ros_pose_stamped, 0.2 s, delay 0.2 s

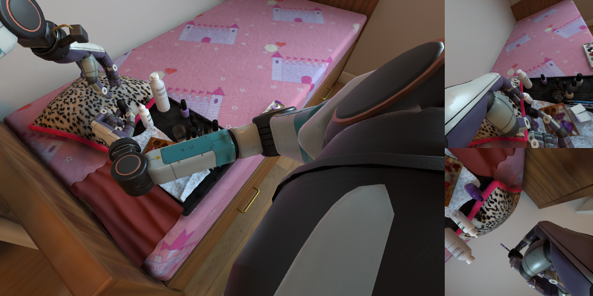R 578 -225 215, 54 -84 5, 84 53 -15, 0, tips 16 35 122, 17 64 123, 7 33 70, -7 29 64, -17 31 57. L 596 -231 285, -19 -2 -98, -60 79 10, 36, tips 15 -22 122, 24 -73 123, 6 -73 123, -9 -31 78, -18 -32 70. Camera 116 -58 616, 36 -47 -81, -79 -61 0
right_pose: {position: {x: 0.5776, y: -0.2248, z: 0.2146}, orientation: {x: 0.283, y: 0.627, z: -0.395, w: 0.609}}
right_gripper: {position: 0.0000}
right_thumb: {thumb_x: 0.0163, thumb_y: 0.0355, thumb_z: 0.1218}
right_index: {index_x: 0.0168, index_y: 0.0645, index_z: 0.1227}
right_middle: {middle_x: 0.0068, middle_y: 0.0326, middle_z: 0.0698}
right_ring: {ring_x: -0.0075, ring_y: 0.0291, ring_z: 0.0643}
right_little: {little_x: -0.0167, little_y: 0.0308, little_z: 0.0566}
left_pose: {position: {x: 0.5955, y: -0.2310, z: 0.2846}, orientation: {x: 0.320, y: -0.943, z: -0.022, w: 0.091}}
left_gripper: {position: 0.0360}
left_thumb: {thumb_x: 0.0153, thumb_y: -0.0216, thumb_z: 0.1221}
left_index: {index_x: 0.0236, index_y: -0.0727, index_z: 0.1228}
left_middle: {middle_x: 0.0062, middle_y: -0.0727, middle_z: 0.1229}
left_ring: {ring_x: -0.0086, ring_y: -0.0312, ring_z: 0.0784}
left_little: {little_x: -0.0182, little_y: -0.0319, little_z: 0.0704}

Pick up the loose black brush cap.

right_pose: {position: {x: 0.5775, y: -0.2251, z: 0.2143}, orientation: {x: 0.283, y: 0.627, z: -0.396, w: 0.609}}
right_thumb: {thumb_x: 0.0190, thumb_y: 0.0580, thumb_z: 0.1117}
right_index: {index_x: 0.0191, index_y: 0.0432, index_z: 0.1168}
right_middle: {middle_x: 0.0068, middle_y: 0.0328, middle_z: 0.0696}
right_ring: {ring_x: -0.0080, ring_y: 0.0287, ring_z: 0.0637}
right_little: {little_x: -0.0161, little_y: 0.0308, little_z: 0.0573}
left_pose: {position: {x: 0.5949, y: -0.2321, z: 0.2672}, orientation: {x: 0.322, y: -0.941, z: -0.006, w: 0.100}}
left_thumb: {thumb_x: 0.0154, thumb_y: -0.0216, thumb_z: 0.1222}
left_index: {index_x: 0.0236, index_y: -0.0725, index_z: 0.1229}
left_middle: {middle_x: 0.0063, middle_y: -0.0733, middle_z: 0.1229}
left_ring: {ring_x: -0.0087, ring_y: -0.0313, ring_z: 0.0773}
left_little: {little_x: -0.0176, little_y: -0.0321, little_z: 0.0706}
